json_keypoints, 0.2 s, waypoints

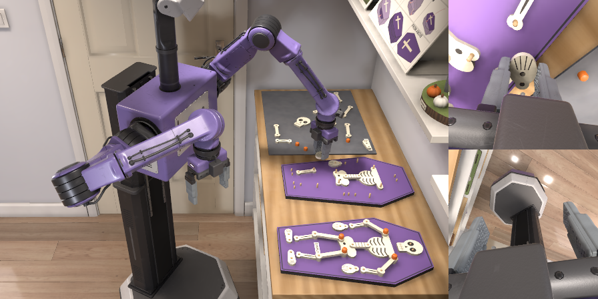R 343 -267 286, 0 0 -100, -38 -93 0, 94. L 473 318 72, -1 1 -100, -87 49 1, 33. Base. Camera 866 -1117 1146, -39 71 -59, 88 48 -1
{"right": {"points": [342.9, -267.3, 405.8, 364.7, -214.7, 285.7, 321.5, -320.3, 285.8]}, "left": {"points": [474.1, 316.9, 192.3, 450.4, 331.1, 72.6, 496.2, 305.4, 72.0]}, "base": [0.0, 0.0, 0.000]}

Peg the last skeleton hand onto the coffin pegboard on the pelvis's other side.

{"right": {"points": [343.1, -267.4, 405.9, 364.8, -214.7, 285.9, 321.7, -320.2, 285.9]}, "left": {"points": [533.6, 262.4, 193.2, 527.4, 269.3, 73.1, 541.8, 255.4, 73.2]}}
